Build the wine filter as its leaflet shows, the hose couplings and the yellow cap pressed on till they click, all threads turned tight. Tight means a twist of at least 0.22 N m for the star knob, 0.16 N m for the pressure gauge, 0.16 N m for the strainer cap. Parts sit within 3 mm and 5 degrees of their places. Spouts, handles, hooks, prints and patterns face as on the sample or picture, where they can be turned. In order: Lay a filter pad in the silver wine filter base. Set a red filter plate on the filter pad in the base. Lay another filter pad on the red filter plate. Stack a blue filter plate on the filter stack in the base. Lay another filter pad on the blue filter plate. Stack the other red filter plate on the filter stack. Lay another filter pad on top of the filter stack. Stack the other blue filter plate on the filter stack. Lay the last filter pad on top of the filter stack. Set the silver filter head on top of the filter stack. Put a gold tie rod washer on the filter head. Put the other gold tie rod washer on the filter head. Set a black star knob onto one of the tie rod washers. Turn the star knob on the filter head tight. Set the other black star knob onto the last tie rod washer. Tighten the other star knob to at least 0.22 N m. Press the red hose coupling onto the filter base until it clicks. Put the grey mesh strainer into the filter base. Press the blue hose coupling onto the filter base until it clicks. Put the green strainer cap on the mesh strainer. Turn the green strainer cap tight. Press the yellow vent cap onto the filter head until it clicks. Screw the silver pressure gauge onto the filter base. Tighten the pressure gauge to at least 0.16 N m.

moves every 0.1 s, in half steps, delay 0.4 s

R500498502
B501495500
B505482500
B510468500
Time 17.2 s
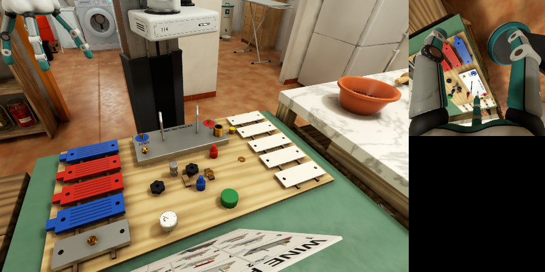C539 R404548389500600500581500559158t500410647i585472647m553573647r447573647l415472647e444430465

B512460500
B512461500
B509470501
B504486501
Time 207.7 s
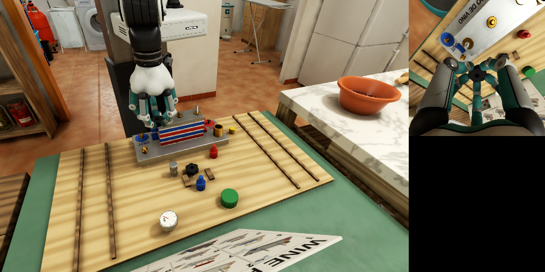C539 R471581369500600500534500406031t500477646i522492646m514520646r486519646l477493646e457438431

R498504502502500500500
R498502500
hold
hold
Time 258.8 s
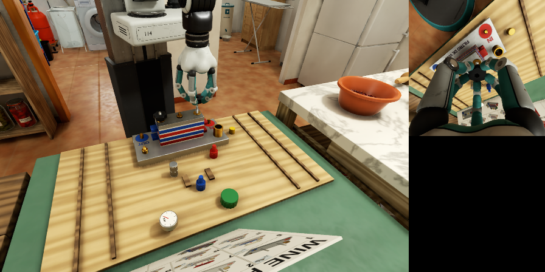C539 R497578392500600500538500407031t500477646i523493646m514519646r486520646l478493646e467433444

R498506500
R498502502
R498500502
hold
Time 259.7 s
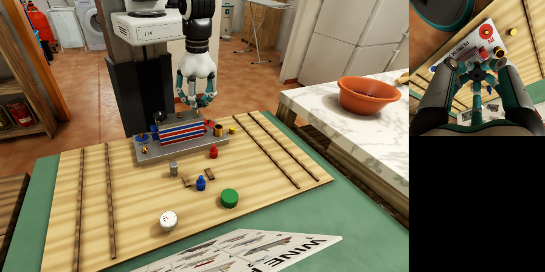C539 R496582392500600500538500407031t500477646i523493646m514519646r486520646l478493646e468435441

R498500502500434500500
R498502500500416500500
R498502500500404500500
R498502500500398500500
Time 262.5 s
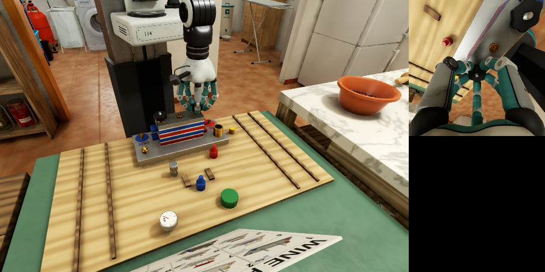C539 R497586392500600500500500600031t500476646i523492646m514519646r487519646l478493646e470437438

R498504504500606500500i486505493r507486493
R498504504500606500500
R498504504500606498500
R498504504500608498500
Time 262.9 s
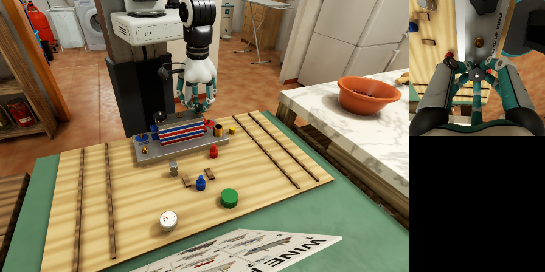C539 R497586392500600499554501584031t500476646i523492646m514519646r486519646l478493646e470437438

R498504504502608500500
R498504504502608500500
R498504502500608500500
R498504504500608500500
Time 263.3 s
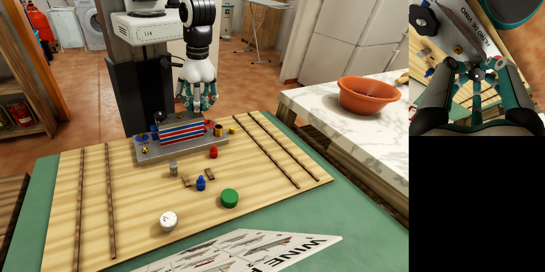C539 R497586392500600499598500521031t500476646i523492646m514519646r486519646l477493646e470436439

R498504504500608498500
R498504502500608498500
R498504502500608500500
R498504502500608500500l515506492
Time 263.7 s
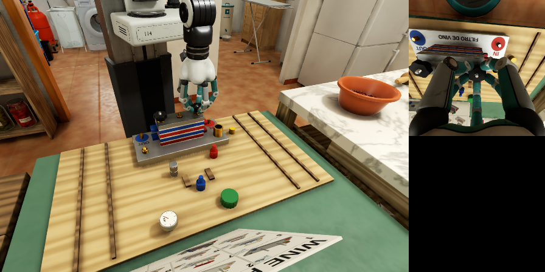C539 R497586392500600500583500445031t500477646i523492645m514519646r486519646l477493646e470437438

R498504502500608498500
R498504502500608498500
R498504502500608500500
R498504502500606500500
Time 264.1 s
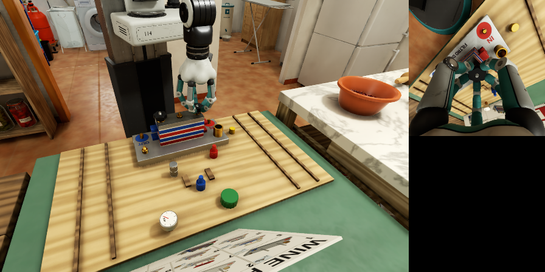C539 R497586392499600499518499402032t500477646i523493645m514520646r486520646l477493646e470437438

R498504502500606498500
R498504502500608498500
R498504502500608498500
R498504502500608500500
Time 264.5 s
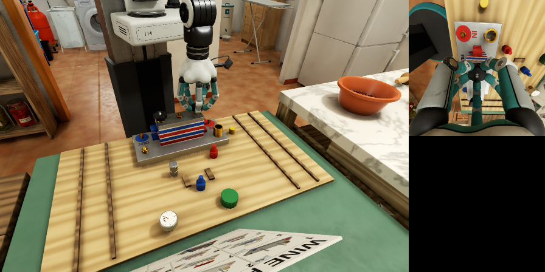C539 R497586392499600499442499418032t500477646i523493645m514520646r486520646l478493646e470437438

R498504502500606500500
R498504502500592500500
R498504502500576498500
R498504504500566498500
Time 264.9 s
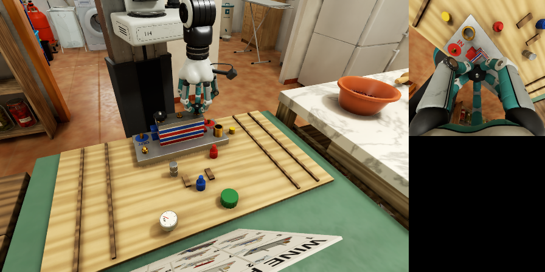C539 R497586392500600500401500484032t500477646i523493646m514520646r486520646l478493646e470437438

R498504504500560500500
R498504502500552500500
R498504504500544500500
R498504504500528500500m490489493r506485492l514505493
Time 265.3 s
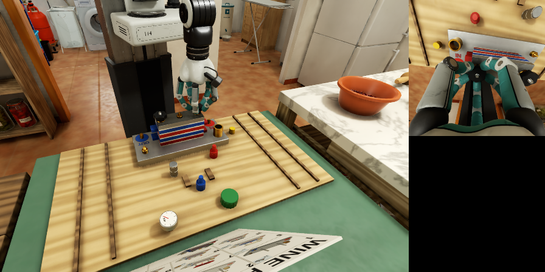C539 R497586392500600500411500546032t500477646i523493646m514520646r486520646l478493646e470437438

hold
hold
R498504504500500500500t500509496i488504495m492491495r505488494l512505494
Rt500504498i495501498m497496498r502495498l504502498
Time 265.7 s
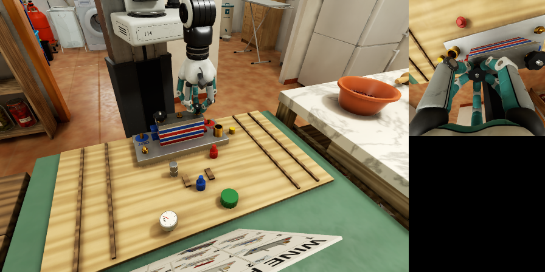C539 R497586392500600500432500573031t500477646i523492646m514519646r486520646l478493646e470437438

R498504504500500500500t500499500i500499500m501500500r500501500l499500500
R498504502500498500500
R498504502500486500500i501500500m500501500r500501500
R498502502500474500500t500499500m500501500r499501500l499500500
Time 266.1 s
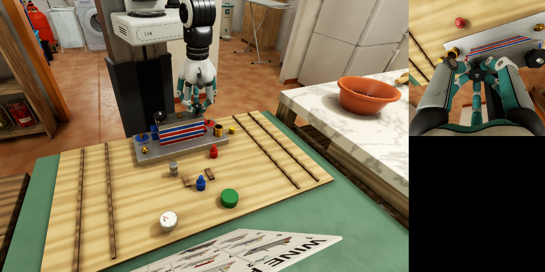C539 R497586392500600500433500574032t500476646i524492646m514520646r486519646l478492646e470437438

R498500502500460500500t500498500i502500500m501502500r498502500l498500500
R498500502500452500500t500498500m502502500l497500500
R498498500500448500500t500498499i502499499l498500500
R498498500500440500500t500500499i501500500
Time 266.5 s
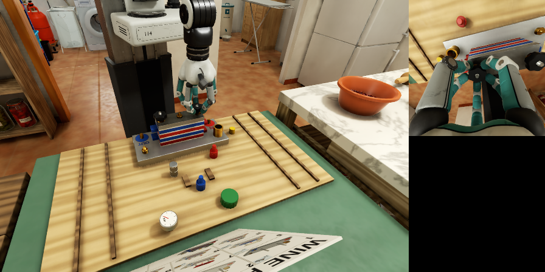C539 R497587392500600500427500569035t500475646i526492646m515521646r485521646l476492646e470437438

R498498500500424498500t500499500l499499500
R498498500500408500500r499501500
R498498500500400500500l499499500
R498498500500396500500l499500500
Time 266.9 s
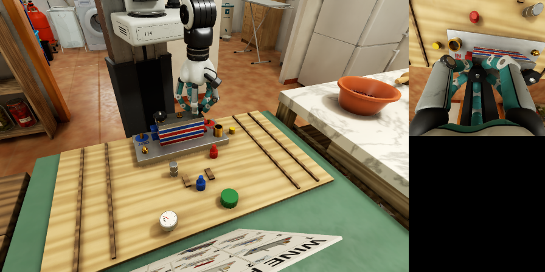C539 R497587392499600500407499537040t500472646i527491646m517523646r484523646l474492646e470437438

R498500500500396500500i500499500
R498500500500396500500
R498498500500394500500
R498498502500394500500t500499500
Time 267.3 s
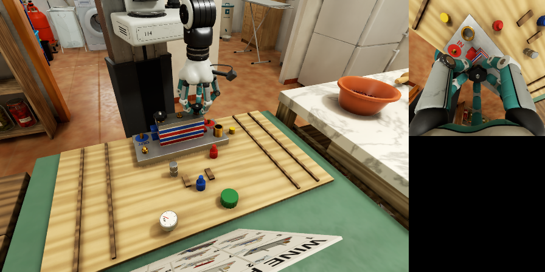C539 R497587392500600500405500468041t500471646i528491646m517523646r483523646l473491646e470437438

R498498502500396500500
R498498500500396500500
R498500500500394500500
R498500500500394502500
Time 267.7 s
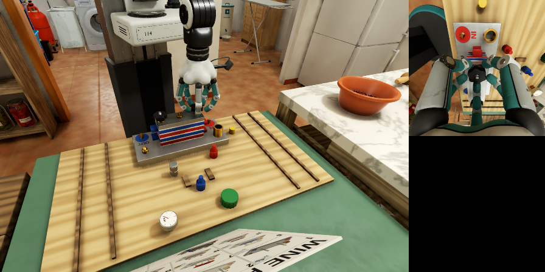C539 R497587392500600499457499410042t500471646i528491646m517523646r483524646l472491646e470437438

R498498500500396502500
R498498502500396500500
R496498502500396500500
R496498500500394500500
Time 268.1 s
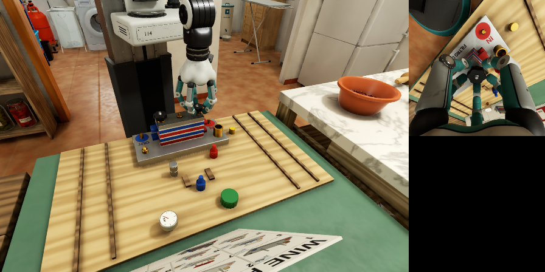C539 R497587392500600500535499406042t500471646i528491646m517523646r483524646l472491646e470437438

R498498500500394500500
R498500500500396500500
R498500502500396500500
R498498502500394500500
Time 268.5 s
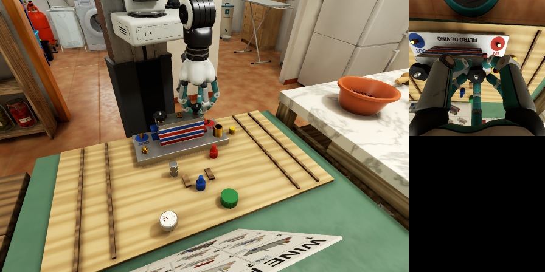C539 R497587392500600500591500459042t500471646i528491646m517523646r483524646l472491646e470437438

R498498500500394500500
R498498500500396500500
R498498500500398500500
R498498500500402500500
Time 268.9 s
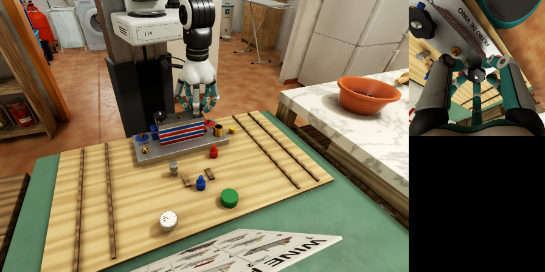C539 R497587392500600500593500537042t500471646i528491646m517523646r483524646l472491646e470437438

R498498502498418500500
R498500502498434500500
R498498500500442500500
R498498500500448500500
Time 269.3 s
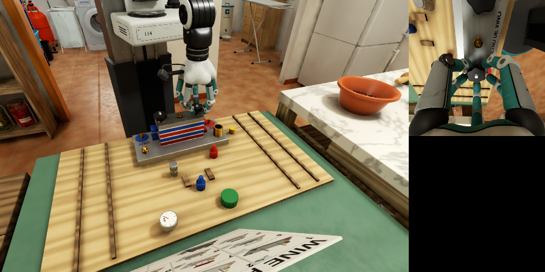C539 R497587392500600500539500592042t500471646i528491646m517523646r483524646l472491646e470437438

R498498500500456500500
R498498502500464500500
R498500502500478500500
hold
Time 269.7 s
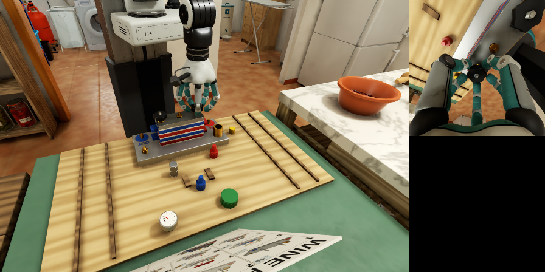C539 R497587392500600500490500599042t500471646i528491646m517523646r483524646l472491646e470437438

R498498500
hold
hold
hold
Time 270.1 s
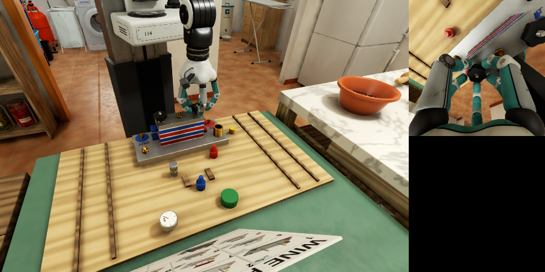C539 R497587392500600500468500595042t500471646i528491646m517523646r483524646l472491646e470437438

Rt500502500i498501500m499498500r502498500l503501500
R498498500500498500500t500504500i496502500m498497500r502497500l504501500
Rm498497500r502497500l504501500
R498500500500502500500t500504500i496501500m498497500r502496500l504502500
R498500502500516500500t500502500i501500500m498497500r502497500l504502500
R498500502500532500500t500499500m500501500r503497500l499500500
R496500502500544500500t500502499i495502498m497497498r502497498l504501498
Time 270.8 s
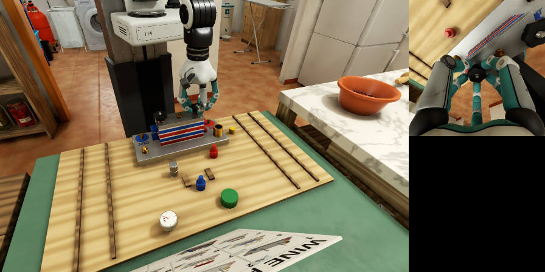C539 R497587392500600500467500594037t500473646i526492646m516522646r484522646l475492646e470437438

R496500500500550498500t500507497i488504495m494493496r504493496l510502495
R498498500500554498500t500509496i487504494m493491495r504492495l513503494
R498498500500560500500i489503496l512502495
R498498500500576500500m495492496r504492496
